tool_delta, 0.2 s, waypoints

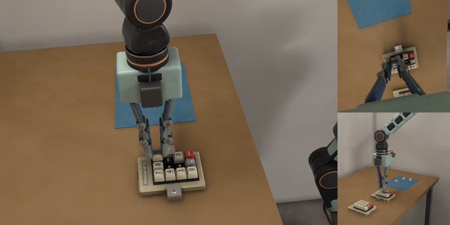R -46 531 533, 1 100 0, 100 -1 9, 15. Base. Camera 590, -3 65 76, 100 4 0

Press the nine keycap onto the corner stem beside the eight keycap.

R500500511500500500495 B500500500
